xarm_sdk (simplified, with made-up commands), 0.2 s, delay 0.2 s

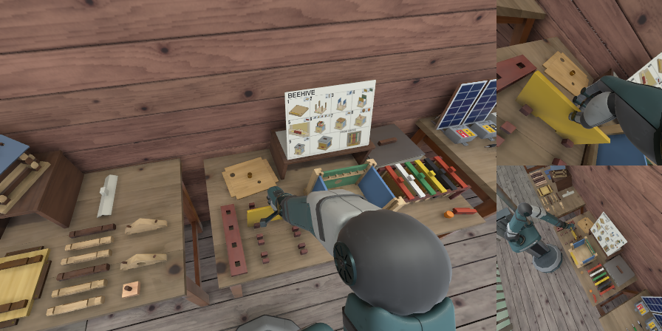R 188 557 134, 8 0 -100, 13 99 1, 3, tips 17 38 124, 26 55 125, 5 56 125. Base. Head 70 53. Camera -34 243 873, 21 57 -80, 94 -35 0
arm.set_servo_cartesian([187.6, 556.7, 133.6, 179.6, 4.8, 172.4])
arm.set_gripper_position(24)
arm.move_thumb(16.6, 37.9, 124.0)
arm.move_index(26.1, 55.2, 125.0)
arm.move_middle(5.1, 56.1, 124.9)
base.move(0.0, 0.0, 0.0)
head.move(69.7, 52.6)

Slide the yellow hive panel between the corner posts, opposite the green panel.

arm.set_servo_cartesian([186.4, 556.7, 165.8, 179.7, 4.8, 172.6])
arm.set_gripper_position(0)
arm.move_thumb(18.0, 69.9, 108.1)
arm.move_index(19.2, 36.0, 115.5)
arm.move_middle(5.0, 45.4, 119.5)
